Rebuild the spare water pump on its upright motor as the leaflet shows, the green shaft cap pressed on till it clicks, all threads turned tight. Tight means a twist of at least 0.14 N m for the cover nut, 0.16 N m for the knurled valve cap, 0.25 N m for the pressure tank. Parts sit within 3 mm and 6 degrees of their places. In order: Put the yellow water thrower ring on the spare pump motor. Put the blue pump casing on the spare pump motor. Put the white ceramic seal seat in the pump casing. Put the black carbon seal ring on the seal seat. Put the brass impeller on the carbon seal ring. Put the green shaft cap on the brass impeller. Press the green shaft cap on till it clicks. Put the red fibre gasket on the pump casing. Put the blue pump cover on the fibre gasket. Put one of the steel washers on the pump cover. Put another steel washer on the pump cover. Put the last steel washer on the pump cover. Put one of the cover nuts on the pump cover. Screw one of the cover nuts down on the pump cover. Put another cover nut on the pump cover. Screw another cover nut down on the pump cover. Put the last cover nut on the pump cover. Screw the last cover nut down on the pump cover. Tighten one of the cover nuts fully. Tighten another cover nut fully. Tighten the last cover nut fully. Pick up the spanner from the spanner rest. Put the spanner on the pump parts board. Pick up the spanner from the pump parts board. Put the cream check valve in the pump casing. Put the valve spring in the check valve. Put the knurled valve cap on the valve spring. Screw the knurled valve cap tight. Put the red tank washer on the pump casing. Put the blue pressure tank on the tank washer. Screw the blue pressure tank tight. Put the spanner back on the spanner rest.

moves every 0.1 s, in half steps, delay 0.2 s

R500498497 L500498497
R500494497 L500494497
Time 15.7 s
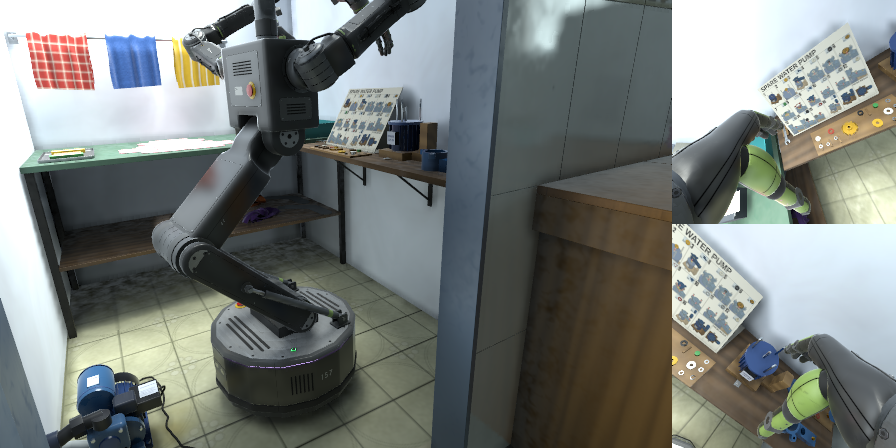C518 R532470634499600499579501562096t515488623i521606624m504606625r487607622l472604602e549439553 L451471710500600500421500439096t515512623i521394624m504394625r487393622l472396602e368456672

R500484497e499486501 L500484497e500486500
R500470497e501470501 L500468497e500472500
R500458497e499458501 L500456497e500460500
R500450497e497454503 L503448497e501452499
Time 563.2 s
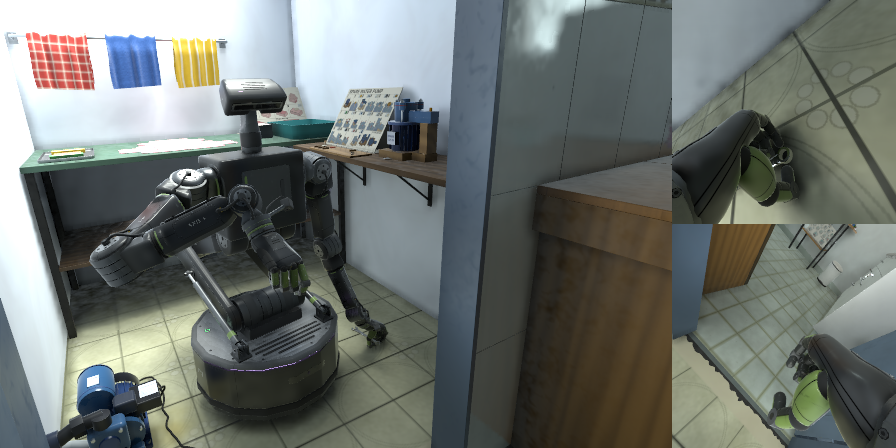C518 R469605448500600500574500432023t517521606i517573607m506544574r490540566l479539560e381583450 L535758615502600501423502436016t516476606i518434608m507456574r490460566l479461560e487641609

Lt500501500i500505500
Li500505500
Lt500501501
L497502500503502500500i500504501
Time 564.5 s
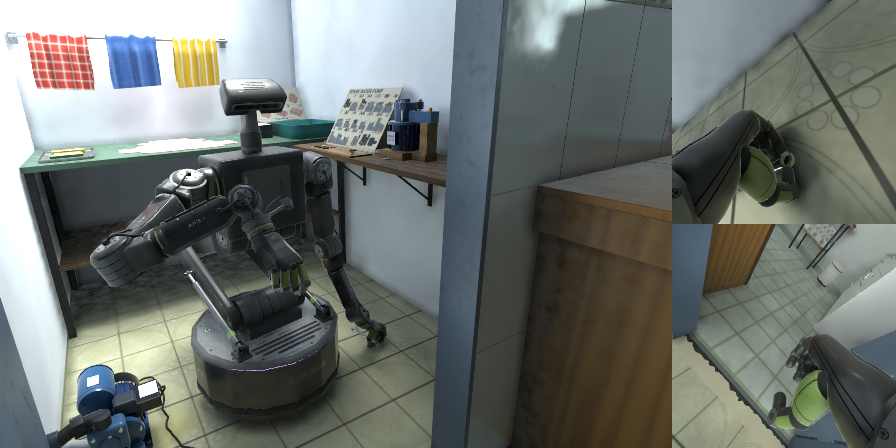C518 R469605448500600500574500432023t517521606i517573607m506544574r490540566l479539560e381583450 L535758615502600502423503436010t517476605i519445607m507456574r490459566l479461559e487641609

Lm500500497r500500497l501499497
Lm500500497r500500497
hold
Lm500500497r500500497l500500498
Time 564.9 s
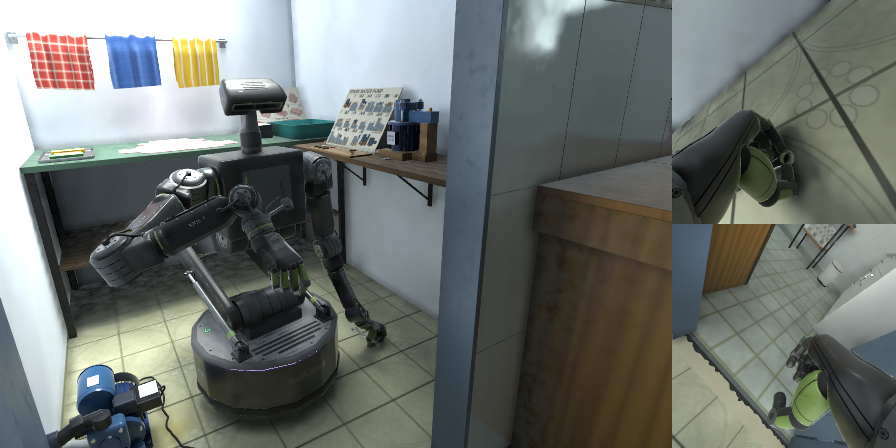C518 R469605448500600500574500432023t517521606i517573607m506544574r490540566l479539560e381583450 L534758615502600502423503437009t517474606i519444608m507456570r490460562l479460556e487641609

L500500500
L500494500m500500497r500499497l500500498
L499488501
L499482501m500500497r500499498l500499498
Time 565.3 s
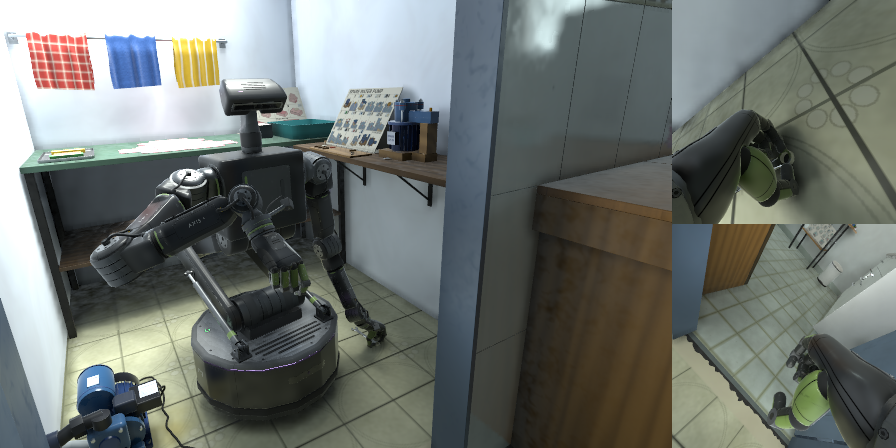C518 R469605448500600500574500432023t517521606i517573607m506544574r490540566l479539560e381583450 L534757615502600502423503437008t517473606i519444608m507456566r490460559l479460553e486641610

L499476501
L497470503
L496468504t499498499i501507497m500499499r499499499l500499499
L497466505e479486543
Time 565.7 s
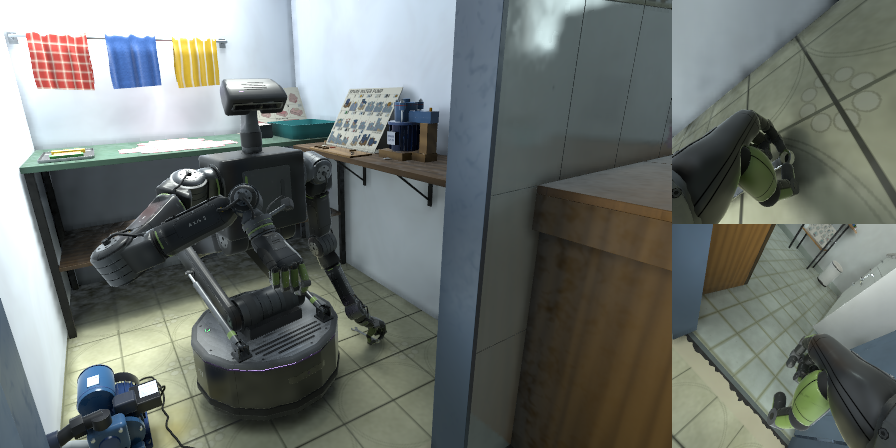C518 R469605448500600500574500432023t517521606i517573607m506544574r490540566l479539560e381583450 L534752615502600502423503437008t518473606i519444608m507456564r491459557l479459552e480640617

L497466505e489484548
L495468507e491484543
L496476504e491488529
L497488503e495494512
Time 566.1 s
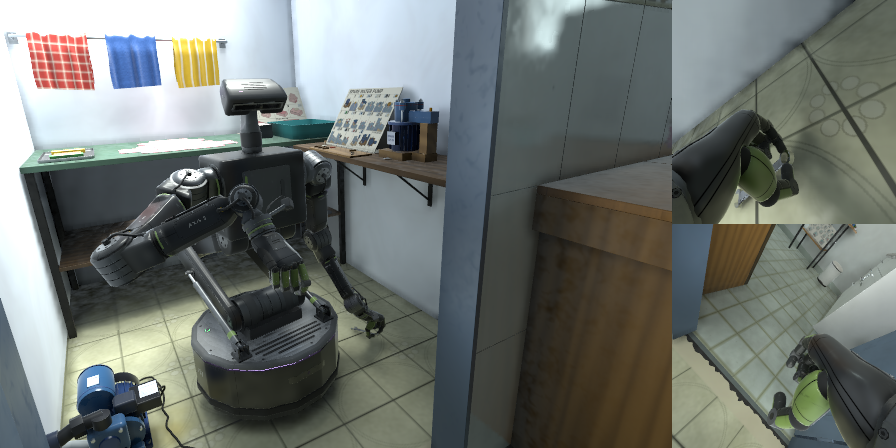C518 R469605448500600500574500432023t517521606i517573607m506544574r490540566l479539560e381583450 L533745616502600502423503436009t517473607i518444609m507455563r490458556l478458551e477637626

hold
hold
hold
hold
hold
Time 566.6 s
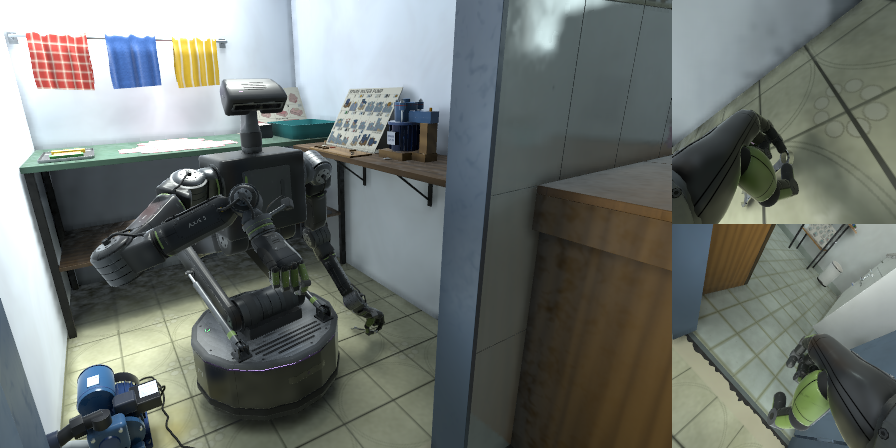C518 R469605448500600500574500432023t517521606i517573607m506544574r490540566l479539560e381583450 L533744617502600502423503436009t517473607i518444609m507455563r490458556l478458551e476636627

L501500499
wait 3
L494482505
L488464513
L485456519
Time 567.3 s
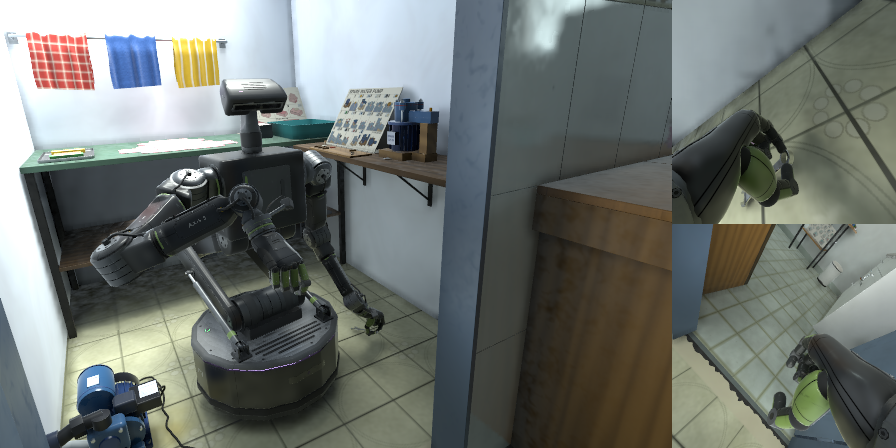C518 R469605448500600500574500432023t517521606i517573607m506544574r490540566l479539560e381583450 L533744617502600502423503436009t517473607i518444609m507455563r490458556l478458551e475635628

L483454520
L480454523
L477458526
L476460530
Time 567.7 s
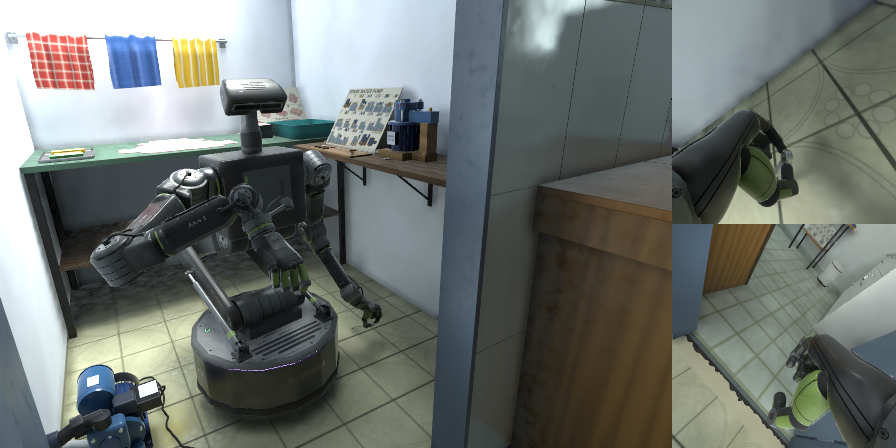C518 R469605448500600500574500432023t517521606i517573607m506544574r490540566l479539560e381583450 L529734621502600502423503436009t517473607i519444608m507455563r490458556l478458551e469630638

L474462531
L473466532e481464539
L471470534
L471472534
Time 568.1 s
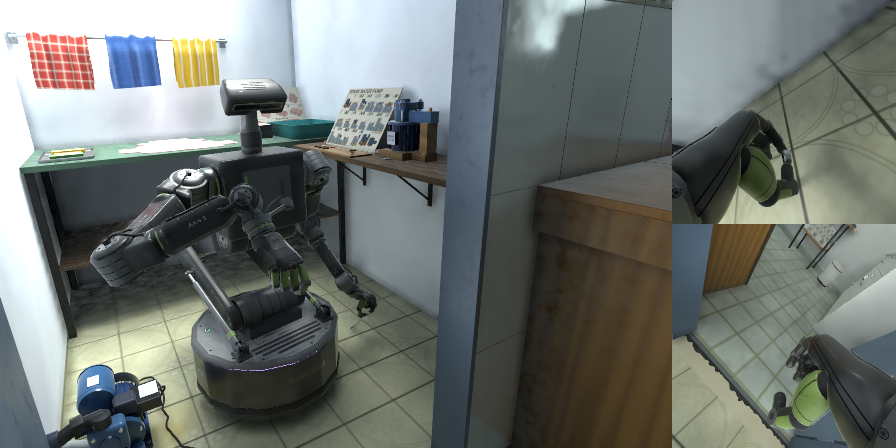C518 R469605448500600500574500432023t517521606i517573607m506544574r490540566l479539560e381583450 L524726627502600502423503436008t517473607i519444608m507455563r490458556l478458551e463623646

L471476534
L471478534
L473480532
L477482528
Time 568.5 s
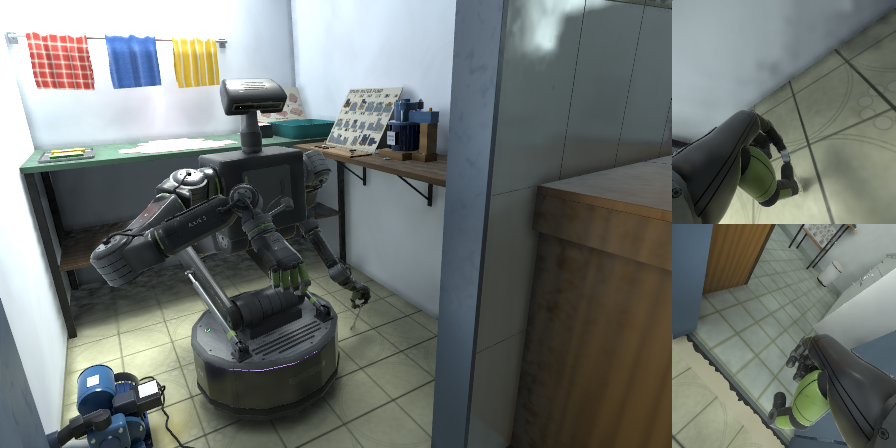C518 R469605448500600500574500432023t517521606i517573607m506544574r490540566l479539560e381583450 L518720634502600502423503436008t517473607i519444608m507455563r490458556l478458551e458616651

L480484526
L483484520
L485482519
L485482519e495476515
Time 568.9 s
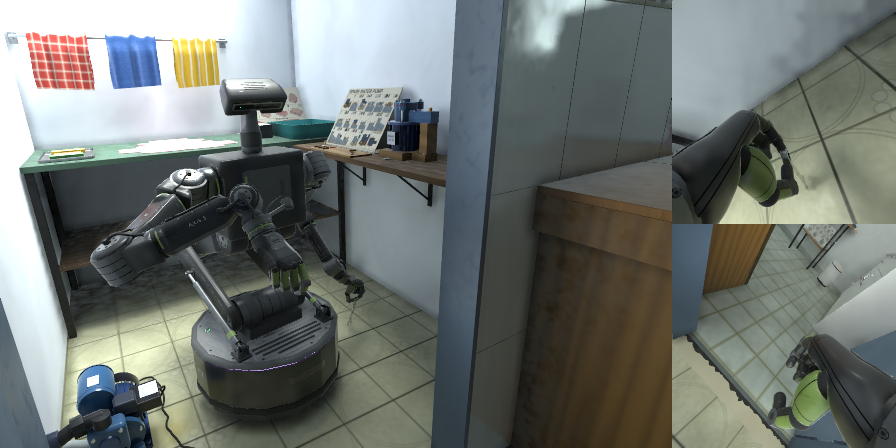C518 R469605448500600500574500432023t517521606i517573607m506544574r490540566l479539560e381583450 L513717641502600502423503436008t517473607i519444608m507455563r490458556l478458551e454611654

L486484518
L492490509t499498498r500499500
hold
L500500500
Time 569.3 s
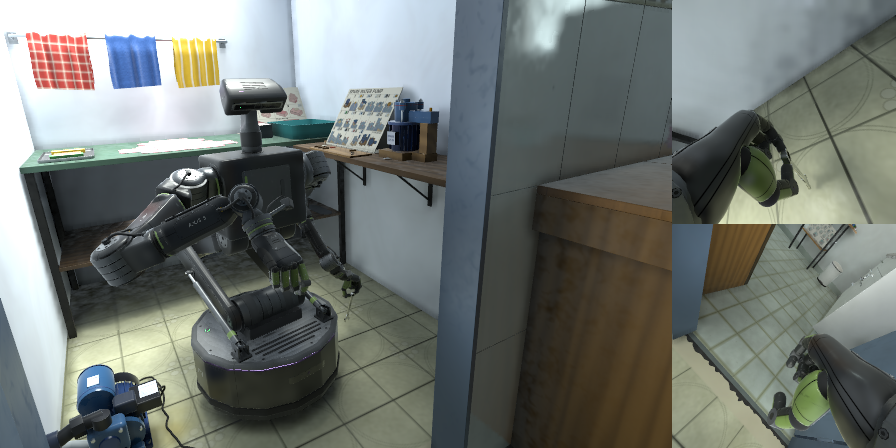C518 R469605448500600500574500432023t517521606i517573607m506544574r490540566l479539560e381583450 L510713644503600502423503436008t517473607i519444608m507455563r490458556l478458551e453606657

hold
L500496500
L500480500
L502466496500502503500
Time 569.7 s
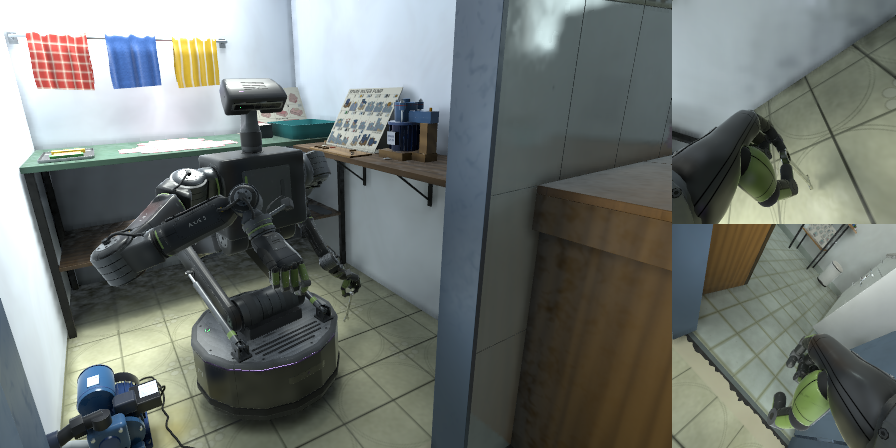C518 R469605448500600500574500432023t517521606i517573607m506544574r490540566l479539560e381583450 L510714644503600502423503436008t516473606i519444608m507455563r490457556l478458551e453606657

L507462478499508501500
L512466457500514500500
L518470436501520501500e515498508
L521472422500524503500e528506507
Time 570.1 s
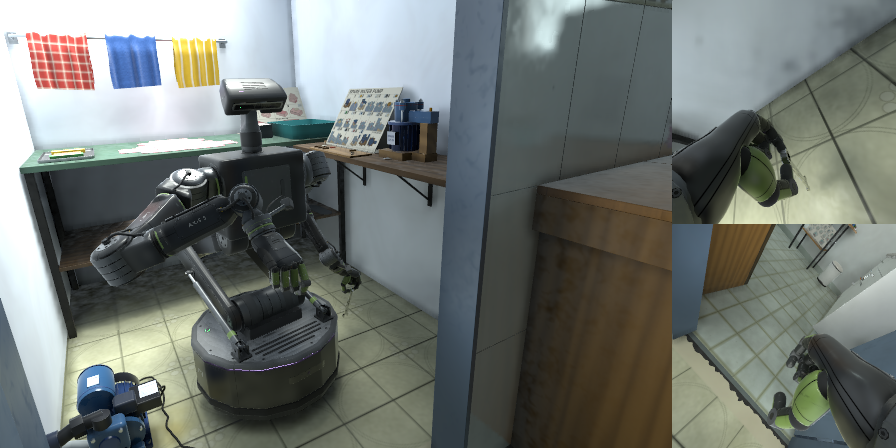C518 R469605448500600500574500432023t517521606i517573607m506544574r490540566l479539560e381583450 L511707641502600501421502439008t516473606i519444608m507455563r490457556l478458551e453602659

L522474416499528501500e531510505
L523474415499528501500e530514500
L525474414499528501500e533518498
L523474415500528503500e537522496
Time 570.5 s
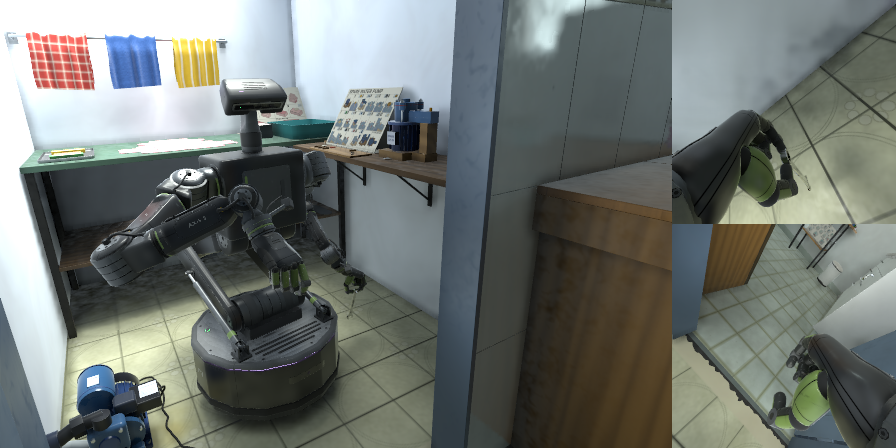C518 R469605448500600500574500432023t517521606i517573607m506544574r490540566l479539560e381583450 L515701625502600501411502455008t516473606i519444608m507455563r490457556l478458551e459605660

L523474415501526501500e541524495
L524472416499526501500
L523474421499526501500
L521478428499524501500
